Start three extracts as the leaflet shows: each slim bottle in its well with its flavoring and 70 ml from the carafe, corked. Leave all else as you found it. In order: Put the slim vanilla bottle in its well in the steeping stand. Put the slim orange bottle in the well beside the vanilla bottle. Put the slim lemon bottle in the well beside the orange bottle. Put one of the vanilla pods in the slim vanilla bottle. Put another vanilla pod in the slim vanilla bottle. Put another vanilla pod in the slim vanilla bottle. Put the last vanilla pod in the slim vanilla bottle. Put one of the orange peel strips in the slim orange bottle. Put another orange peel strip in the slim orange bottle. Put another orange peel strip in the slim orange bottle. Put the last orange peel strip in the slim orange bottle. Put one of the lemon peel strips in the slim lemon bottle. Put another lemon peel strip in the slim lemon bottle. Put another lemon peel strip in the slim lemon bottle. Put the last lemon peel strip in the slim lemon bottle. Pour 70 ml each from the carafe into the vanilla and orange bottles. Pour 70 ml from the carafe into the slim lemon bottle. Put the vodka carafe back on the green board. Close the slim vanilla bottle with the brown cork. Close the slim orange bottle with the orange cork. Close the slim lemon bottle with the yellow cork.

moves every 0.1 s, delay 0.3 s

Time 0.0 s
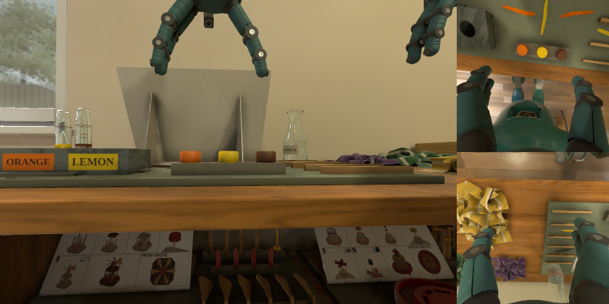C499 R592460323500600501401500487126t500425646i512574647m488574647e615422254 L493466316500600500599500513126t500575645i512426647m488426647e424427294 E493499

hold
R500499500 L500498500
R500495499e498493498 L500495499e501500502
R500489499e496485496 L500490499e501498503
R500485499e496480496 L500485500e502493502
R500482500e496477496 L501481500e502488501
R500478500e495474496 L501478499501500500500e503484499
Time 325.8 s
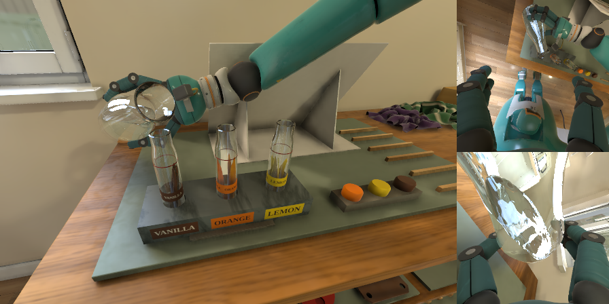C531 R455533325406523475470409529070t500453645i512539646m488541647e565476313 L468464299500600500589500546126t500575645i512426647m488426647e424431244 E473531

hold
hold
hold
hold
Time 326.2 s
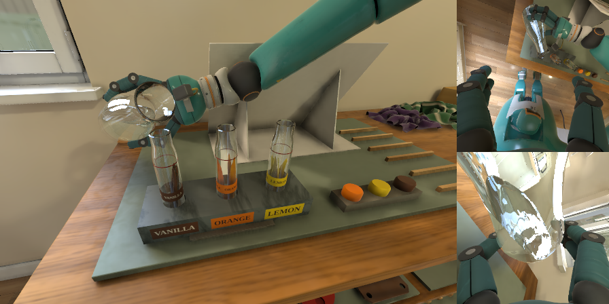C531 R455533325406523475470409529070t500453645i512539646m488541647e565476313 L468464299500600500589500546126t500575645i512426647m488426647e424431244 E473531

hold
hold
hold
hold
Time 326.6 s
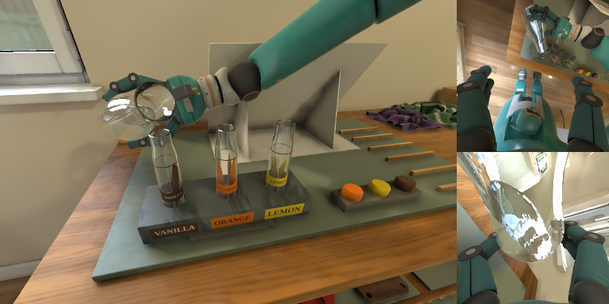C531 R455533325406523475470409529070t500453645i512539646m488541647e565476313 L468464299500600500589500546126t500575645i512426647m488426647e424431244 E473531

hold
hold
R494499497502500502500
R489498496504500504500
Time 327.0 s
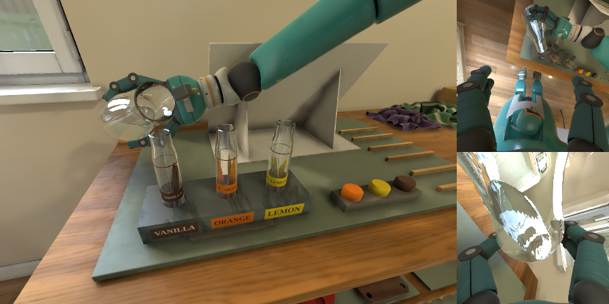C531 R455533325406523475470409529070t500453645i512539646m488541647e565476313 L468464299500600500589500546126t500575645i512426647m488426647e424431244 E473531

R492497497504500505500
R498495499504500505500
R500495500503500504500
R500495500503500503500
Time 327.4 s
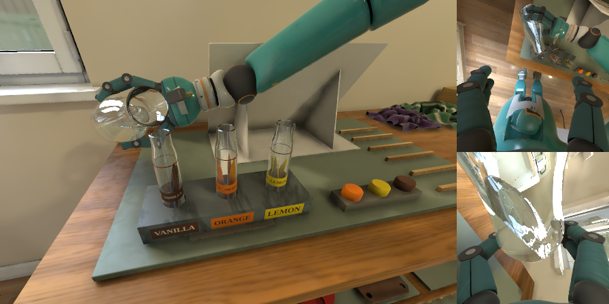C531 R452532324405519476475406525070t500453645i512539646m488541647e564479313 L468464299500600500589500546126t500575645i512426647m488426647e424431244 E473531

R500496500502500502500
R501498499501500501500
hold
R500498500
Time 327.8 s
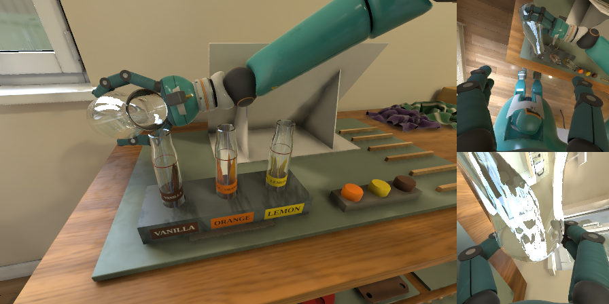C531 R452530324404515477480404521070t500453645i512539646m488541647e565481312 L468464299500600500589500546126t500575645i512426647m488426647e424431244 E473531

hold
R500499500
hold
hold
